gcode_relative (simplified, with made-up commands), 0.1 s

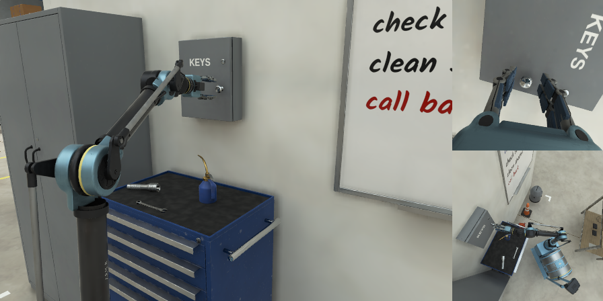R 624 708 489, 63 77 -12, 7 10 99, 55. Camera 483 -720 577, 14 96 -25, 99 -15 -1

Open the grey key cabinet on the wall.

G91 G1 X4.3 Y5.5 Z-1.4 A0.2 B-0.2 C-0.2 S54.8
